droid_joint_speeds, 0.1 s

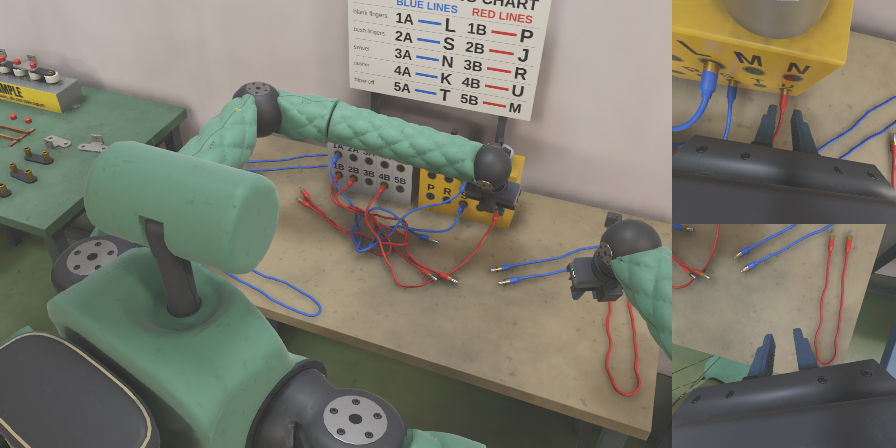R joints 77 73 -71 125 86 -74 12, 677 -333 177, 32 27 -91, 65 -76 0, 27. L joints 93 21 -99 93 62 -79 88, 894 -41 93, 48 9 -87, 19 -98 1, 21. Torso joints 634. Base. Camera -257 -527 1076, 58 49 -65, 62 -78 -3

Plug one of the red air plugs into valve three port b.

[0.07, -0.02, 0.04, -0.02, 0.07, -0.08, 0.00, 0.76, 0.17, 0.30, 0.02, 0.45, 0.18, 0.41, -0.89, 0.81, -0.056, 0.000, 0.000, 0.00]
